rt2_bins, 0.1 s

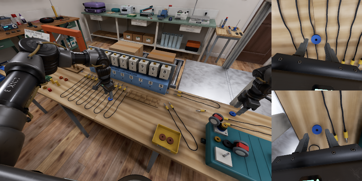R 616 -553 51, 0 0 -100, -96 28 0, 50. L 611 285 50, 0 0 -100, 57 82 0, 50. Base. Camera 131 13 601, 70 11 -70, 16 -99 0

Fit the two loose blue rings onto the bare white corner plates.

0 128 129 122 128 128 128 138 128 127 123 128 128 128 138 128 128 128
